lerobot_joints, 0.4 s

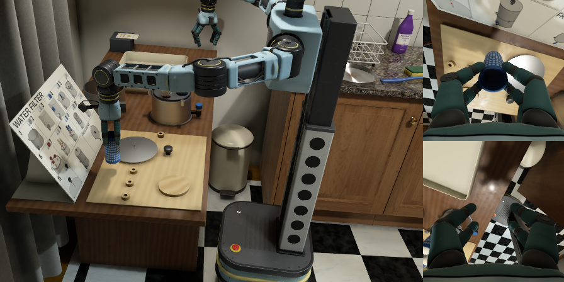R joints 88 78 -76 126 -84 99 19, 379 -296 1042, 1 0 -100, -87 -49 -1, 55, tips 18 -36 131, 19 36 131, -19 36 131, -19 -36 131. L joints 89 45 -97 56 -87 83 -60, 588 381 938, 0 0 -100, 33 -94 0, 27, tips 19 21 131, 19 -22 131, -19 -23 131, -19 21 131. Torso joints 715. Base. Camera 192 1479 1681, 6 -84 -54, -99 -12 7
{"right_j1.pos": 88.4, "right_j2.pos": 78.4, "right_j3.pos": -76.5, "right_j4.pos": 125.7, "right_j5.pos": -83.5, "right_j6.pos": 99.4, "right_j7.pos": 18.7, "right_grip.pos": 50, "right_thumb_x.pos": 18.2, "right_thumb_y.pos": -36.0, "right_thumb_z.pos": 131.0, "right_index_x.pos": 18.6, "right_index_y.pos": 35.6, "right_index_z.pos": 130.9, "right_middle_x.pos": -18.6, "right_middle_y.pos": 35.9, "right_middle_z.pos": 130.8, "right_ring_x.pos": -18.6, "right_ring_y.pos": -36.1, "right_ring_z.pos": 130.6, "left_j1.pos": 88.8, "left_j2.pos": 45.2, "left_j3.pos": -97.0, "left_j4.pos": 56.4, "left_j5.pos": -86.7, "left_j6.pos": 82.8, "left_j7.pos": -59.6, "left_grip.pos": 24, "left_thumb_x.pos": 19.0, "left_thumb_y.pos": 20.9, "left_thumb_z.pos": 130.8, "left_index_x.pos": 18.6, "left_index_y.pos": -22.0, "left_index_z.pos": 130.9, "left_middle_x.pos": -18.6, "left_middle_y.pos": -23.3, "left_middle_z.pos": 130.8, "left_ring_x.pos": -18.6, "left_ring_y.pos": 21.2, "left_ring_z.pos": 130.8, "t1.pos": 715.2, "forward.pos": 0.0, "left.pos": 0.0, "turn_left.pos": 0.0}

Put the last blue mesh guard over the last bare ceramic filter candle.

{"right_j1.pos": 88.2, "right_j2.pos": 78.5, "right_j3.pos": -76.7, "right_j4.pos": 125.8, "right_j5.pos": -83.8, "right_j6.pos": 99.1, "right_j7.pos": 18.7, "right_grip.pos": 50, "right_thumb_x.pos": 18.5, "right_thumb_y.pos": -35.3, "right_thumb_z.pos": 130.8, "right_index_x.pos": 18.6, "right_index_y.pos": 35.6, "right_index_z.pos": 130.9, "right_middle_x.pos": -18.6, "right_middle_y.pos": 35.5, "right_middle_z.pos": 130.9, "right_ring_x.pos": -18.6, "right_ring_y.pos": -36.4, "right_ring_z.pos": 130.6, "left_j1.pos": 95.8, "left_j2.pos": 45.0, "left_j3.pos": -95.8, "left_j4.pos": 75.6, "left_j5.pos": -85.6, "left_j6.pos": 89.3, "left_j7.pos": -27.3, "left_grip.pos": 10, "left_thumb_x.pos": 19.0, "left_thumb_y.pos": 10.9, "left_thumb_z.pos": 127.8, "left_index_x.pos": 18.6, "left_index_y.pos": -6.0, "left_index_z.pos": 125.9, "left_middle_x.pos": -18.6, "left_middle_y.pos": -7.2, "left_middle_z.pos": 125.8, "left_ring_x.pos": -18.6, "left_ring_y.pos": 6.2, "left_ring_z.pos": 125.8, "t1.pos": 717.0, "forward.pos": -0.1, "left.pos": 0.1, "turn_left.pos": 0.0}
